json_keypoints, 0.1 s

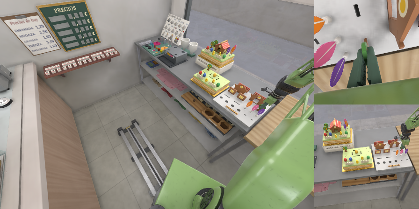R 852 -226 39, 0 0 -100, 89 -46 0, 6. Camera 7 230 760, 54 29 -79, 47 -88 0
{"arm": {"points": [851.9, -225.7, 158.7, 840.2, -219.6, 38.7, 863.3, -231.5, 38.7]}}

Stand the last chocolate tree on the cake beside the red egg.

{"arm": {"points": [852.4, -224.8, 175.9, 842.0, -219.3, 55.9, 863.0, -230.1, 55.9]}}
